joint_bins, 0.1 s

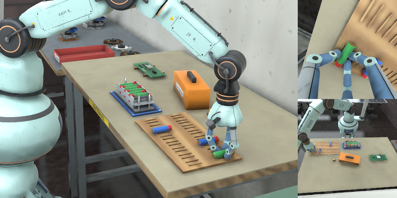R joints 44 54 67 6 54 -138, 442 -445 24, 1 0 -100, -1 100 0, 17, tips 0 -25 147, 9 6 148, -11 7 146. Torso joints 289. Base. Camera -205 -1324 629, 39 83 -39, 91 -42 2

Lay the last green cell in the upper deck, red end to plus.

128 128 128 128 128 128 0 128 130 127 125 126 125 132 126 126 128 128 128 128
